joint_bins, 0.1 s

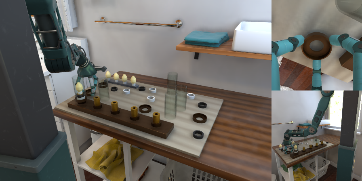R joints -21 16 71 -27 -56 -135, 512 119 39, 0 -1 -100, -96 26 0, 53, tips 0 -35 152, 30 17 152, -30 18 152. Torso joints 822. Base. Camera -407 -377 528, 87 23 -44, 23 -97 -4

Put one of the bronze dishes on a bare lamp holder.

125 129 140 124 110 136 66 128 128 128 128 128 128 128 128 128 128 128 128 128
